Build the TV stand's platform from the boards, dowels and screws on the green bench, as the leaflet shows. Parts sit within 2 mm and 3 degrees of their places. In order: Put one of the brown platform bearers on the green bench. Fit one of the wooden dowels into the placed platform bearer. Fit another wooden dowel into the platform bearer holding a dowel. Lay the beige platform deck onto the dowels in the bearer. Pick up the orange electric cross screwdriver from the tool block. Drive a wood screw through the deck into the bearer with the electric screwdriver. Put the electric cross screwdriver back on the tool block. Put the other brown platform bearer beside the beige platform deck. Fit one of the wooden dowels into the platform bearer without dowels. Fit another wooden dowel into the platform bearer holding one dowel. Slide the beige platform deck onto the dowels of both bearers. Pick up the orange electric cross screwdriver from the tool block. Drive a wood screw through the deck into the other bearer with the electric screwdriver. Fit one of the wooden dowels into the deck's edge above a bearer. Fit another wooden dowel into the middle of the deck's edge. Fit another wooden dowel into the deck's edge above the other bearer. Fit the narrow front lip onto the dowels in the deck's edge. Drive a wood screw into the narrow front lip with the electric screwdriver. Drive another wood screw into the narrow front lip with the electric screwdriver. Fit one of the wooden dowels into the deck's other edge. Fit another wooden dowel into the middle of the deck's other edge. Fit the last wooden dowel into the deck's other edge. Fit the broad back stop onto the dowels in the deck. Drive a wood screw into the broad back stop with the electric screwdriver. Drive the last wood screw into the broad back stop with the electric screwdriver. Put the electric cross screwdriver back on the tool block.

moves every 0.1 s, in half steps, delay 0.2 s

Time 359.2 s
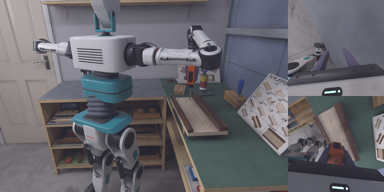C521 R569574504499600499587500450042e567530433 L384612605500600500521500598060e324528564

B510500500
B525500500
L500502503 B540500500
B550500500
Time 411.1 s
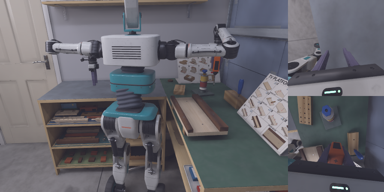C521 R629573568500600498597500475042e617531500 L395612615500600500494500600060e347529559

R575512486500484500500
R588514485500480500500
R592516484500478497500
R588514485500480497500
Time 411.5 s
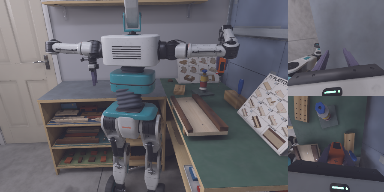C521 R640575566499600498599501484042e617531500 L395612615500600500494500600060e347529559

R579512487500482497500
R559510492500486497500
R539506493500492497500
R519500497
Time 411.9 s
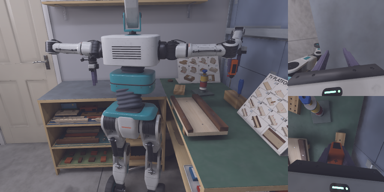C521 R659578563499600498600501499042e618531505 L395612615500600500494500600060e347529559

R504498499500498500500
hold
hold
hold
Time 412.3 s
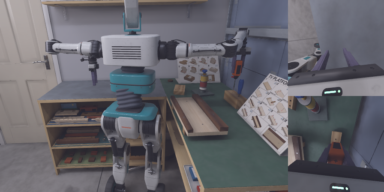C521 R664579562500600498600500503042e618531507 L395612615500600500494500600060e347529559

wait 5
R502496499
hold
hold
hold
R498512501
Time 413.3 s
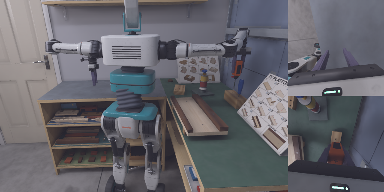C521 R664579562500600498600500503042e618531507 L395612615500600500494500600060e347529559

R498524504
R500528503
R500528500
R499536498
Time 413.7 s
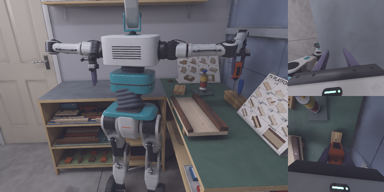C521 R664583563500600498600500503042e618531507 L395612615500600500494500600060e347529559

R500544500
R500550500
R500550500
R500538500
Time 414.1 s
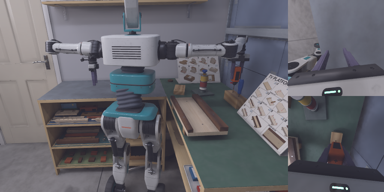C521 R664592563500600499600500503042e618532505 L395612615500600500494500600060e347529559

R500524500500500500520
R500510500
hold
hold
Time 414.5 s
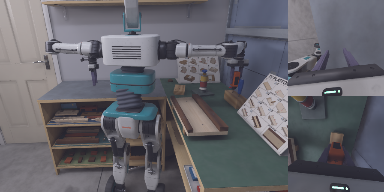C521 R664600563499600498600501503042e618533505 L395612615500600500494500600060e347529559

hold
R499500498
hold
hold
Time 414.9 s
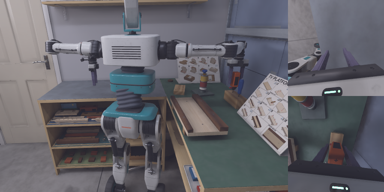C521 R664600563500600499600500503062e618533505 L395612615500600500494500600060e347529559

hold
R500484500
R500462500
R500438500
R500418500
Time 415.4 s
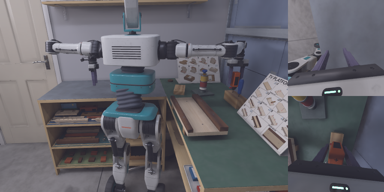C521 R664599563500600498600500503062e617533505 L395612615500600500494500600060e347529559

R501406502
R493406504499500498508
R461428507
R428454514500500500518
